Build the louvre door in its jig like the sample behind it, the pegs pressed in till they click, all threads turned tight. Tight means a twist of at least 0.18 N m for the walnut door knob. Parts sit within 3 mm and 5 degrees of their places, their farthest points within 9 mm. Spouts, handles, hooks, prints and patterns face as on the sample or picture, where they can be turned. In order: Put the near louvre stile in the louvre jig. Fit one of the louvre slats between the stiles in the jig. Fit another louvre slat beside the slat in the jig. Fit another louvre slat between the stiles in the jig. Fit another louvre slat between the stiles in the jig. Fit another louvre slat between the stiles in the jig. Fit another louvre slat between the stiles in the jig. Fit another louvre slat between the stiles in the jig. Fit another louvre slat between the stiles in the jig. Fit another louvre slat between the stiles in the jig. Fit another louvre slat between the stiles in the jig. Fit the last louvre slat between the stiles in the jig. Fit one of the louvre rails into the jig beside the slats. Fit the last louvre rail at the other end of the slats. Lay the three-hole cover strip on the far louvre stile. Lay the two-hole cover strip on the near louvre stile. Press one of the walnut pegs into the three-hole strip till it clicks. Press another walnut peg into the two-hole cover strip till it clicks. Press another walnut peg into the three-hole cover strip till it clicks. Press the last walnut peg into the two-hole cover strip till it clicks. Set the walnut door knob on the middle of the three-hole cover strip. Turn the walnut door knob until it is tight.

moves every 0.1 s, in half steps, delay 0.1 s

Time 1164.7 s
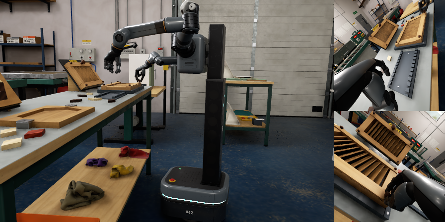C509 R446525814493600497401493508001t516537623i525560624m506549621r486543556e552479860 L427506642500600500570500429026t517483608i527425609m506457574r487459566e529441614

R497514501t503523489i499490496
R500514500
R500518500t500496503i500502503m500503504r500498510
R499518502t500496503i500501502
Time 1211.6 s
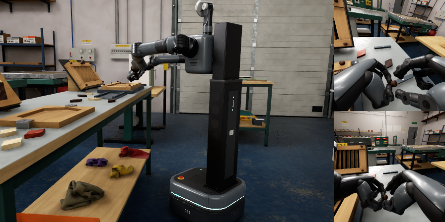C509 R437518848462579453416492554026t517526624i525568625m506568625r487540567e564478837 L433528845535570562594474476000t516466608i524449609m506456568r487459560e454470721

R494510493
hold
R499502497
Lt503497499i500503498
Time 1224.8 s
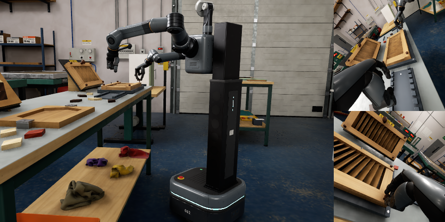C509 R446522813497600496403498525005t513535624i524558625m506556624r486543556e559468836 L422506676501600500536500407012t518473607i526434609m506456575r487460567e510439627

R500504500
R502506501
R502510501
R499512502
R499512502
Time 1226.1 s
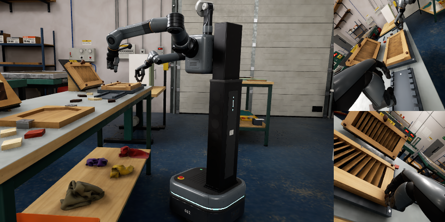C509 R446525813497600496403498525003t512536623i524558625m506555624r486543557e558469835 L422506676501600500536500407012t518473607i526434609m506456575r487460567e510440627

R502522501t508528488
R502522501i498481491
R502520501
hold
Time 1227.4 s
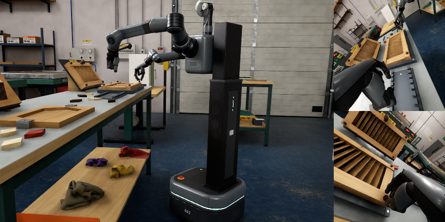C509 R446522813499600499403499525008t510534622i525560624m506557623r486543557e557467835 L422506676501600500536500407012t518473607i526434609m506456575r487460567e510440627

R500500500t505498501m500504501r500498506
Rm500504501r500498507
Rt504499500m500503501r500499505
Rr500499504
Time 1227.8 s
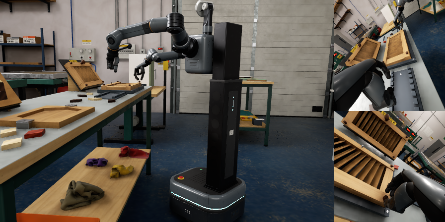C509 R446521813500600500403500525014t515531623i525562625m506561624r487541563e556466834 L422506676501600500536500407012t518473607i526434609m506456575r487460567e510440627

Rt502505500i500495500m500496501
R500498500t501504500r500500502
Ri500495500m500495500
R499500502t500504500i499495500m500494500
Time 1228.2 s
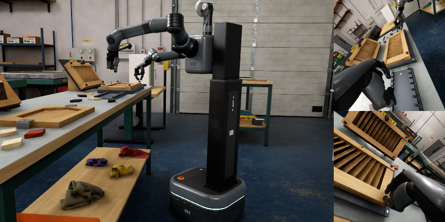C509 R446521812500600500403500525007t517535623i524558625m506559625r487540566e556466834 L422506676501600500536500407012t518473607i526434609m506456575r487460567e510440627

R500504500i500495500m500494500
Ri499495500m500495500
R500508500t500504500m500497499
R502512501t500504500
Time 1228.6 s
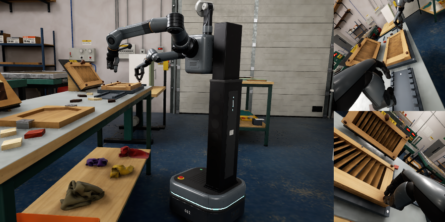C509 R446522813500600500403500525000t517538623i524553625m506553625r487540567e556466834 L422506676501600500536500407012t518473607i526434609m506456575r487460567e510440627

R503520499t500504500m500499500
R501524498t500502499i500497499m500499500
R501528498t501509497i500494498m500497500r500500498
R501534498t502515494i499491496m500495498r500500497
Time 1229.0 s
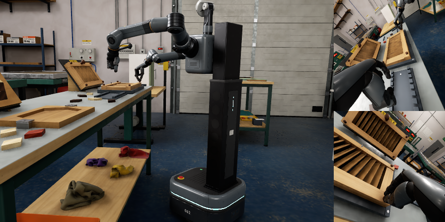C509 R446523813499600500403499525000t517539624i524552625m506550623r487540567e556467834 L423506676500600500536500407012t518473607i526434609m506456575r487460567e510439627

R501534498t502516494m500495498
R501532498r500500497
Rt502513495i499491497r500500497
hold
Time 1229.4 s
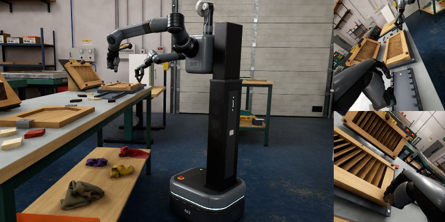C509 R446524813499600500403499525000t517542623i524552625m506548622r487540563e556468834 L423506676500600500536500407012t518473607i526434609m506456575r487460567e510439627

Rr500500497
R501522498
R501514498
R500498500r500501497e504490502
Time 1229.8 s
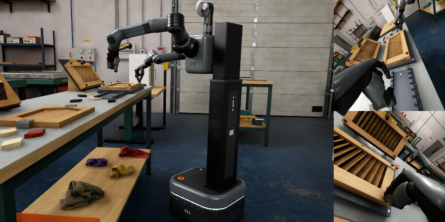C509 R446524813499600500403499525000t517542623i524551625m506548622r487540560e556468834 L423506676501600500536500407012t518473607i526434609m506456575r487460567e510440627

R500476500e501482503
R511462511500504500500e515478511
R533464529500514500500t502512496i499493497m500497499r500501499e528482520 L502498501
R555478551500524500500t502513495i499492496m500496498r500501499e551484530
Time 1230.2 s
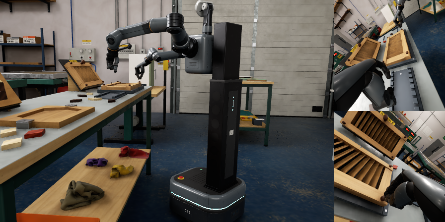C509 R447519814500600500404500527000t517542623i524551625m506548622r487541557e557465835 L422506676501600500536500407012t518473607i526434609m506456575r487460567e511440627

R569490568500530500500r500501499
R576494577500534500500m500496498
R579496576500536500500r500501500
R581496577500538500500
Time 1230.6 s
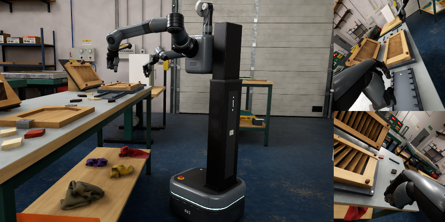C509 R462516829499600500413500549000t517542623i524551624m506548623r486542556e570463842 L422506676501600500536500407012t518473607i526434609m506456575r487460567e511440627

R581494577500538500500t502510497i499494498m500497499r500501499e568488519
R581494577499536497500t500501499i500498499m500501501r500501498e565484516
R579496576499536497500t500500499i500499500m500502501r500499501e564484511 L501500498
R579496576501536498500r500498503e562486506
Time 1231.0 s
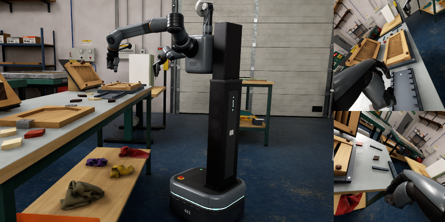C509 R480515846500600500430500571000t517541623i524551625m506549623r486544555e586461846 L422506676501600500536500407012t518473607i526434609m506456575r487460567e510439627

R581494577501536498500r500498504e563488504
R579494576500536500500r500499503e559488498 L500500500
R573494574500536500500t500502500r500500502e551486497 Le502500501
R567496564499532497500m500499500r500500502e545488497
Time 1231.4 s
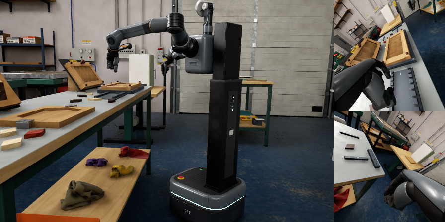C509 R497514862499600500452500588000t516540622i524551625m506550624r487541559e600458847 L422506676501600500536500407012t518473607i526434609m506456575r487460567e510440627

R554492553500526500500i500498499
R542500539501518498500t501503500
R528498527501512498500
R515500515500508500500
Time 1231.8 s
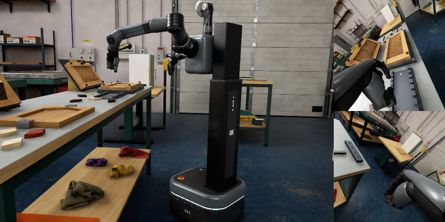C509 R508513873500600500467500595000t517540623i524551625m506549624r487542561e608456846 L422506676501600500536500407012t518473607i526434609m506456575r487460567e510439627

R506500507
hold
hold
R502500501 L499500502 B499500503
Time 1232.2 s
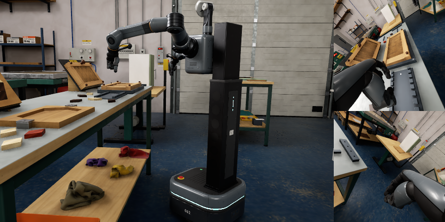C509 R509513874500600500470500595000t517540623i524552625m506549624r487542561e609456846 L422506676501600500536500407012t518473607i526434609m506456575r487460567e510439627

B498500510
B495500520
R499498497 L502500496 B492500530
L502500494 B489500540
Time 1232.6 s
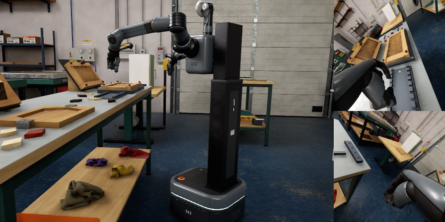C509 R505513871500600500466500594000t517540623i524552625m506549624r487542561e607456846 L425506670501600500540499408012t518473607i526434609m506456575r487460567e513439625

R500496496 B487499549
B485499556
R499500497 L501500498 B483499562
B481499567
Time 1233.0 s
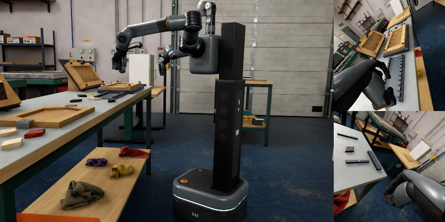C509 R487513854500600500452500588000t517540623i524552625m506549624r487542561e592456845 L439506643501600500553500415012t518473607i526434609m506456575r487460567e532439613

L503498499 B479499573
R501498498 Le499492502 B479498577
L503500499 B479498579
B478498579
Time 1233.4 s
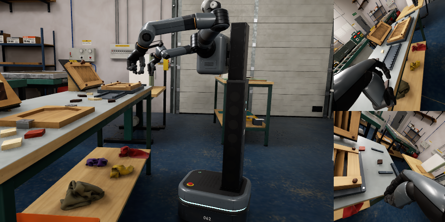C509 R466513825500600500434500575000t517540623i524552625m506549624r487542561e571456841 L468506608501600500571500430012t518473607i526434609m506456575r487460567e563439601

B478498578
L502498501499500502500 B478498577
B479498576
B480498571
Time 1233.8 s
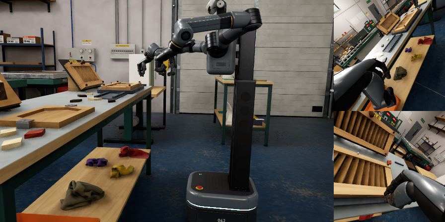C509 R453513794500600500419500559000t517540623i524552625m506549624r487542561e550456830 L500506583500600500584500446012t518473607i526434609m506456575r487460567e600438596

B482499566
B483499560
B486499552
R501500503 L497498501 B488499545
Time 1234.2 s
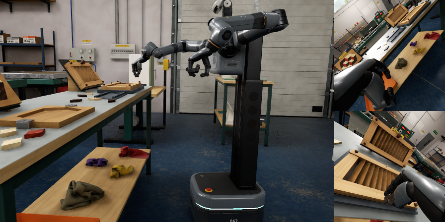C509 R447513762500600500409500542000t517540623i524552625m506549624r487542561e534456818 L536506565500600500593500464012t518473607i526434609m506456575r487460567e631438599

B490499537
R498502504 L497500503 B492499528
B495499517
R498502504 L497500503e503514497 B499499507
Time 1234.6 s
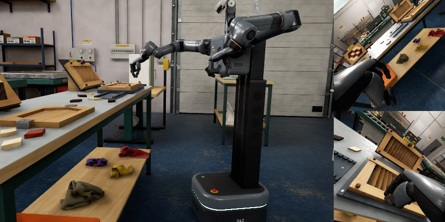C509 R446513745500600500405500531000t517540623i524552625m506549624r487542561e527456809 L557506559500600500597500476012t518473607i526434609m506456575r487460567e648438603

R498502504 B503499506
B509500513
B516500525
R498500495 L499502497 B524500536
